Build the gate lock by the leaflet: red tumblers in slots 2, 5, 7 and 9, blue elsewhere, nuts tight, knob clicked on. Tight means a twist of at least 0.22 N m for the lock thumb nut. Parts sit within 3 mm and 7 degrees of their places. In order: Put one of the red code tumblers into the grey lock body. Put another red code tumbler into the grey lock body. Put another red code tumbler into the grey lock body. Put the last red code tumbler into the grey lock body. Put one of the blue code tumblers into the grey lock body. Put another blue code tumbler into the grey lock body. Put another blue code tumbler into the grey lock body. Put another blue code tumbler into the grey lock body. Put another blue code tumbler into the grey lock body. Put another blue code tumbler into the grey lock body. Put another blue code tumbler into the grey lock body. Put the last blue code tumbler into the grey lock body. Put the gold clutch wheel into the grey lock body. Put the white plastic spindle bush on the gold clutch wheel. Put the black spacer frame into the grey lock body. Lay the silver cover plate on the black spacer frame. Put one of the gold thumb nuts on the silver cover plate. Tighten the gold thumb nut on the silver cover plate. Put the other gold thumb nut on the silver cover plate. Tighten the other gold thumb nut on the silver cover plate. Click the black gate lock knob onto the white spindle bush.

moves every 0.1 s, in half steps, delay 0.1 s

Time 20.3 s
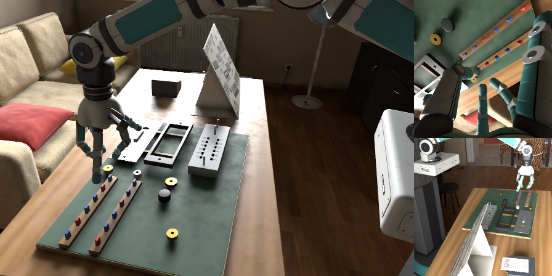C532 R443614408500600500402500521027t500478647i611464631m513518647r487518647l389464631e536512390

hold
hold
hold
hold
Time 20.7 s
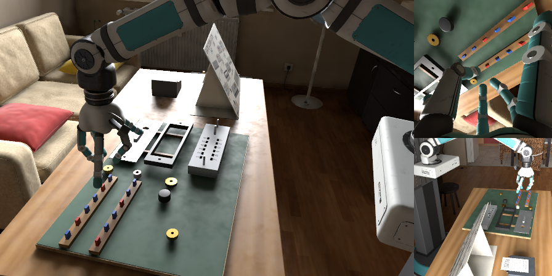C532 R443615408500600500402499521027t500478647i611464631m513518647r487518647l389464631e536512390

R493512502m500499500
R482530504r501499500
R475552506498500499500
R475564506
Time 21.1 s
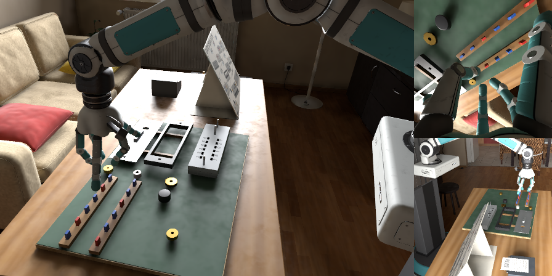C532 R440621408500600500402500521027t500478647i611464631m513517647r487517647l389464631e533520391

R486560504
R496544502
R502522501
R503506500
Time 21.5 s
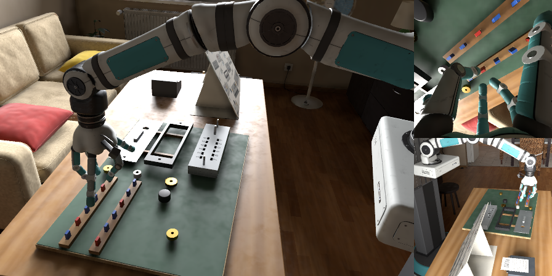C532 R437631409501600500402501521026t500478647i611464631m513517647r488517647l389464631e530529391

hold
hold
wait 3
R503510502
R502520501
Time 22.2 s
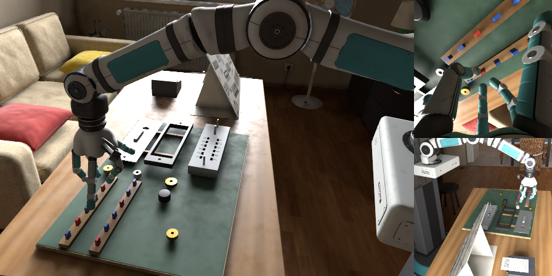C532 R437633409500600500402500521026t500478647i611464631m513517647r488517647l389464631e530530391

R503524500
R503518500t500502500m498498500r501498500
R504512501t500505500m497495500r503496500
R503508502t500505500m497495500r503495500
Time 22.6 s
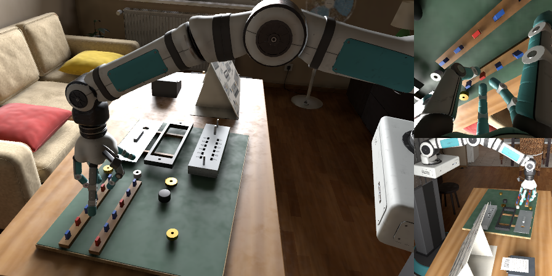C532 R437637409500600500402500521022t500480647i611464631m511516647r489515647l389464631e529533391

Rt500505500m496495500r504495500
Rt500505500m496495500r504495500
R503496500t500505500m496495499r504495499
Rt500505500m496495499r504495499
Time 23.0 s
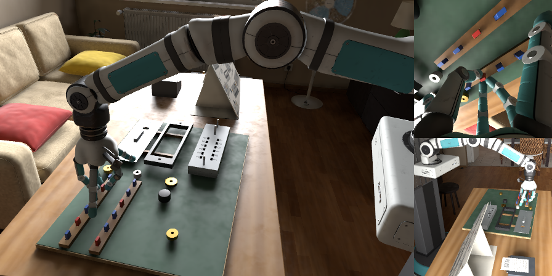C532 R437638409500600500402500521009t500487647i611464631m507510647r493510647l389464631e529533391

Rt500505500m496495500r504495500
Rt500501500m495494502r505494502
Rt500504497i501500499m497497497r503497497l499500499
Rt500509494i499500501m494493492r506493492l501500501
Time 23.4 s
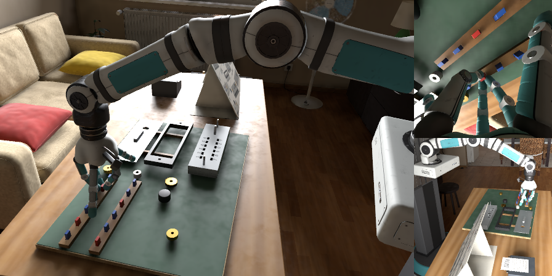C532 R437638409500600500402500521005t500488647i611464631m507507651r494507651l389464631e529533391

Rt500514491i496501504m492490488r508490488l504501504
Ri493502505l507502505
R502494501t500512493i493502506m492489492r508490492l507502506
R502478501i494502505l506502505
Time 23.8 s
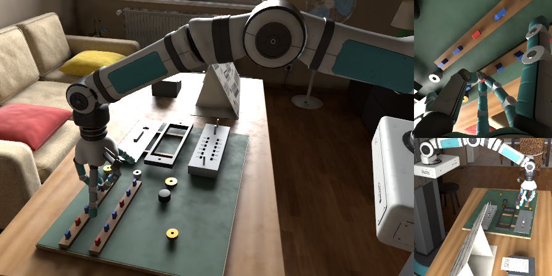C532 R437638409500600500402500521003t500491645i604466636m506508647r494508647l395466636e529533391

R504458501i494502504l506502504
R506438502
R512432504
R535442517i495502503r507490493l505502503
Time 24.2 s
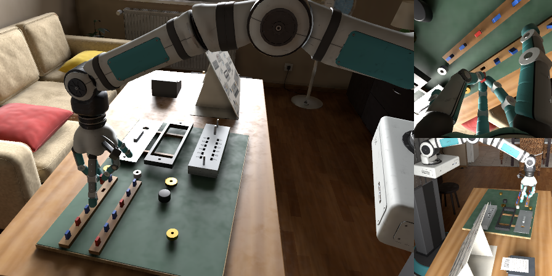C532 R438627409500600500402500521003t500491646i598468640m506508647r494508647l402468640e531525391

R562460528t500512493i494502503l506502503
R581478539
R592490542i496501502m491489492l504501502
R596496546i496501502l504501502
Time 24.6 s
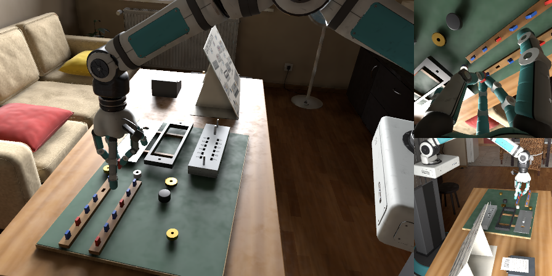C532 R454621416500600500402500521003t500491645i592470644m506508647r494508647l408470644e540508394

R596498546
R595498544
R595498544
R596498546
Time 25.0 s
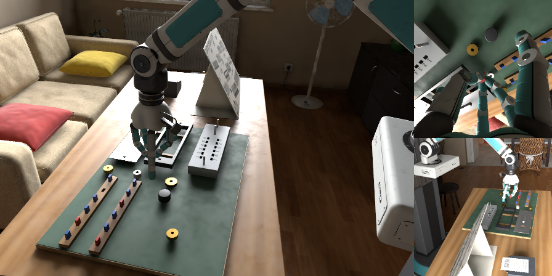C532 R474621426500600500402500521003t500491646i589471645m506508647r494508647l410471645e550496398

R596498546r507491494
R595498544
R595498544501498498500
R595498544
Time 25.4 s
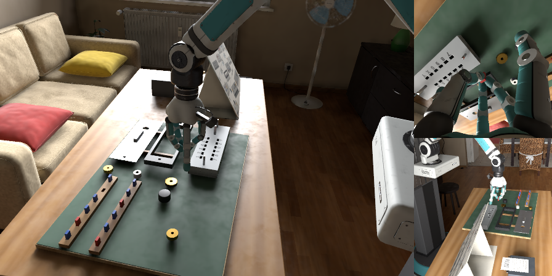C532 R494621435500600500402500520003t500491645i589471645m506508647r494508647l411471645e560488402

R589502542
R563516530
R536528516
R513522506
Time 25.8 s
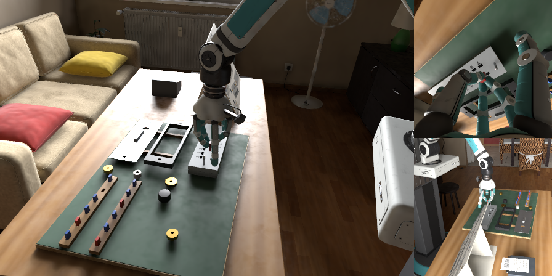C532 R508625442500600500402500520003t500491645i589471645m506508647r494508648l411471645e565485406

R506506502
hold
Rt500513492r508491494
hold
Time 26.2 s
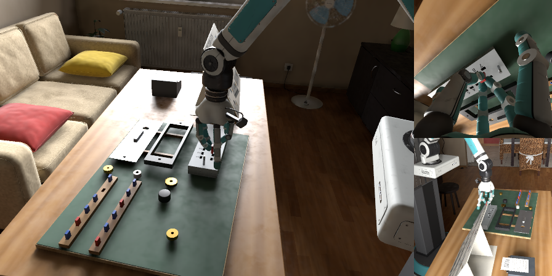C532 R508626442500600500402500520003t500492645i589471645m506508647r494508648l411471645e564486406

hold
hold
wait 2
R501500498
hold
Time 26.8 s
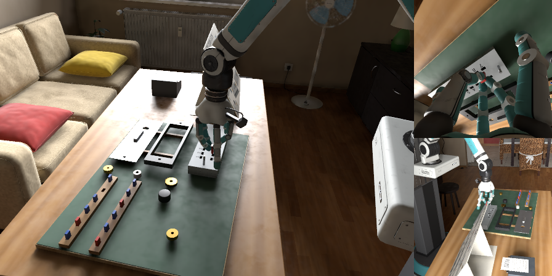C532 R508626442500600500402500520003t500492645i589471645m506509648r494509648l411471645e564486406

hold
hold
R500508500500492500500
R498518499500484500500
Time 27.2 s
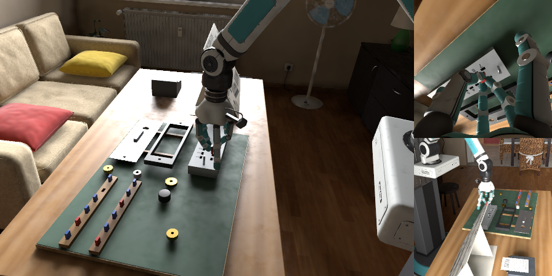C532 R508627442500600500402500518003t500492645i589471645m506509648r494509648l411471645e564486406

R500520497500488500500
R501516498500494500500
R503514500
R503512500m490488491r507492494
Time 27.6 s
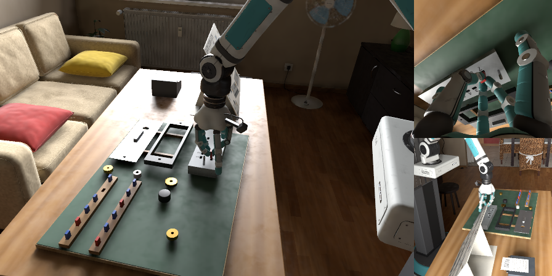C532 R508631442501600500401501512003t500492645i589471645m506509648r494509648l411471645e562489408

hold
hold
hold
R503506500
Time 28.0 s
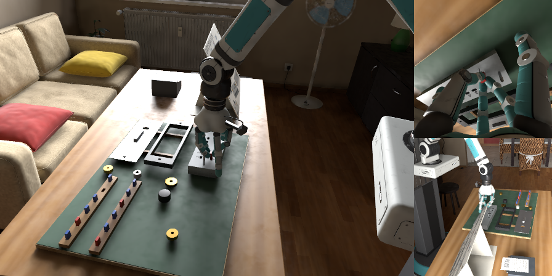C532 R508632441501600500401501512003t500492645i589471645m506509648r494509648l411471645e561489408

R502512501t500509494m493490493r506494495
R502510501t500503498m498497498r502498499
Rt500499500m501500500r500501500
R503500500m501500500r500501500
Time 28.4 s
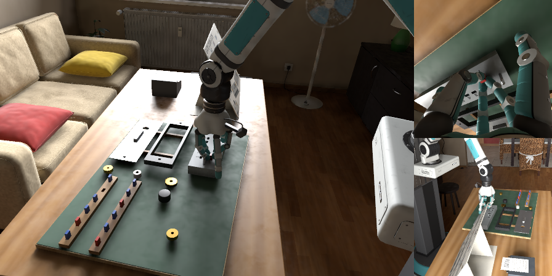C532 R508634442501600500401501512005t500491645i589471645m506510648r493509648l411471645e560490408

Rm500500499r500501500
Rt500500499m500501500r500501500
Rt500497500m501502500r498503500
Rt500492500i508498496m504505499r495507499l492498496
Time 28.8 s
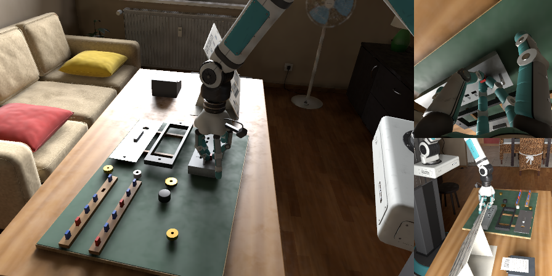C532 R508634442501600500401501512009t500488645i590471645m507511648r492511648l410471645e560490408

Rt500490501i513496492m505506499r495508499l487496492
Rt500494501i516495490r497505499l487496492
Rt500498501i513496491m502502500r499501500l487496491
Ri510497492l490497492
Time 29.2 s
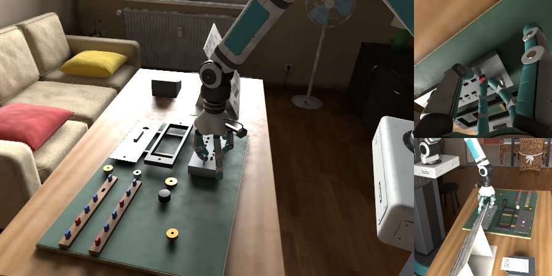C532 R508634442501600500401501512023t500481646i605466636m511516647r488517647l397466637e560490409

Ri507498494m500499500r501499500l491497493
R502496501t500499500m501500500r500500499
R500478500i503499497r500501500l497499497
R498460496t500498500m501501500r499501500
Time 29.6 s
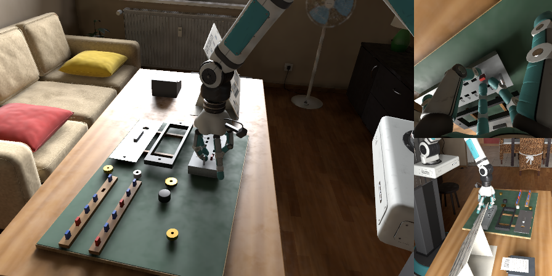C532 R508632442501600500401501512023t500480647i612464630m512516647r489516646l387464630e561489408

R479452481499502502500l499500499
R457456461m500501500l498499498
R437474445500502500500l498499498
R427490437500504500500l497499497
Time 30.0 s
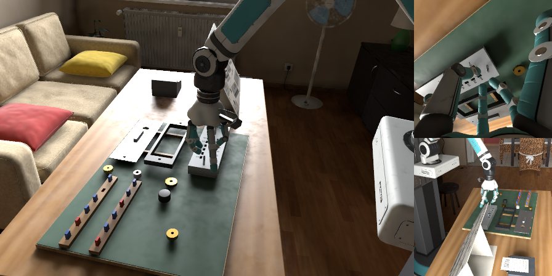C532 R499624434500600500401500513025t500479647i612464629m512517647r488517647l390464632e561487402

R422498434500504500500
R422500434500504500500
R424500435l497499497
R424498435499504502500
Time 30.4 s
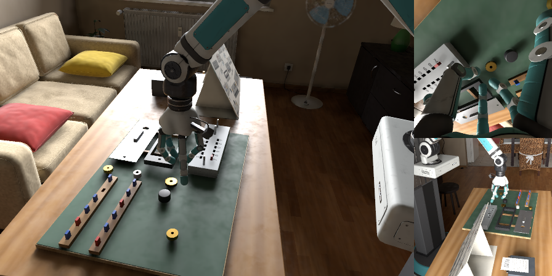C532 R480624418501600500401501516025t500479647i612464629m512517647r488517647l389464631e552492396

R424498435499504502500
R424498435499504502500
R424498435
R424500435499504502500
